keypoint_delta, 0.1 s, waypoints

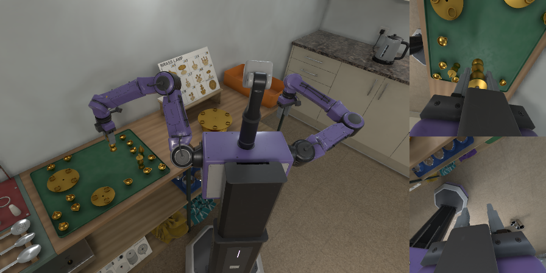R 472 804 1103, 0 100 0, 88 0 47, 42. L -438 831 886, 0 100 0, -71 0 70, 36. Base. Camera 1832, 3 67 74, 100 -4 0

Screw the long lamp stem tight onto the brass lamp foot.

R502500499499500500499500500 L600490589522500507478500497 B500500500
